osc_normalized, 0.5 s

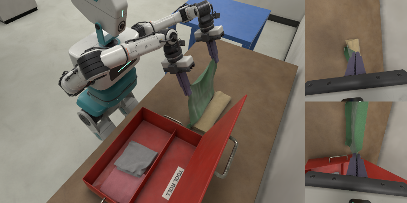R 490 19 237, 47 -1 -88, 88 -2 47, 2. L 500 295 238, 47 -1 -88, 88 -4 47, 2. Base. Camera 711 -583 904, -36 54 -76, 82 57 1

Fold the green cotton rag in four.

[-0.266, 0.008, -0.131, -0.002, 0.106, 0.001, 0.92, -0.265, 0.007, -0.136, 0.000, 0.089, -0.004, 0.99, 0.000, 0.000, 0.000]
